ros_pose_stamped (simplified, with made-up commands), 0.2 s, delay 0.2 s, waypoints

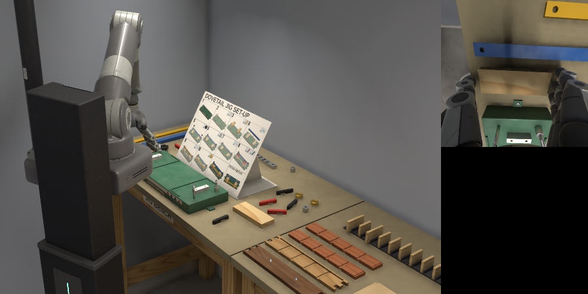R 565 336 31, 0 0 -100, 92 -39 0, 152, tips 0 -93 176, 30 91 178, 0 90 178, -30 91 178. Base. Camera -1190 -1150 1053, 78 48 -40, 52 -85 0
pose: {position: {x: 0.5646, y: 0.3361, z: 0.0315}, orientation: {x: 0.833, y: 0.554, z: -0.001, w: 0.001}}
gripper: {position: 0.1523}
thumb: {thumb_x: 0.0000, thumb_y: -0.0929, thumb_z: 0.1760}
index: {index_x: 0.0303, index_y: 0.0910, index_z: 0.1784}
middle: {middle_x: 0.0000, middle_y: 0.0904, middle_z: 0.1779}
ring: {ring_x: -0.0303, ring_y: 0.0908, ring_z: 0.1782}
base: {forward: 0.0000, left: 0.0000, turn_left: 0.000}

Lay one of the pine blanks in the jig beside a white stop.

pose: {position: {x: 0.5639, y: 0.3357, z: 0.0253}, orientation: {x: 0.833, y: 0.553, z: 0.000, w: 0.001}}
thumb: {thumb_x: 0.0000, thumb_y: -0.0929, thumb_z: 0.1754}
index: {index_x: 0.0303, index_y: 0.0909, index_z: 0.1785}
middle: {middle_x: 0.0000, middle_y: 0.0903, middle_z: 0.1780}
ring: {ring_x: -0.0303, ring_y: 0.0907, ring_z: 0.1783}
base: {forward: -0.0001, left: 0.0000, turn_left: 0.000}
